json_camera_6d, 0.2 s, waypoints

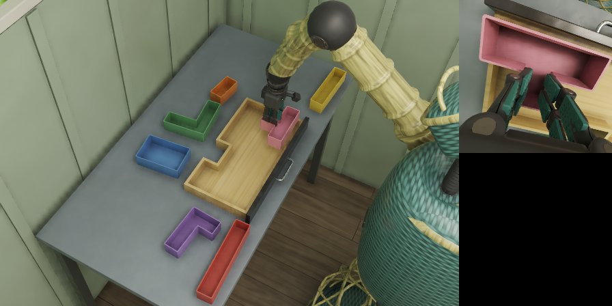R 158 -129 1921, -2 60 80, -48 69 -54, 28. Camera 1553, 2 -61 -80
{"arm": {"position": [0.158, -0.129, 1.921], "rotation": [0.879, 0.390, -0.273, -0.476, 0.695, -0.539], "gripper": 0.028}}

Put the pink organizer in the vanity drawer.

{"arm": {"position": [0.158, -0.128, 1.922], "rotation": [0.879, 0.389, -0.274, -0.476, 0.694, -0.541], "gripper": 0.030}}
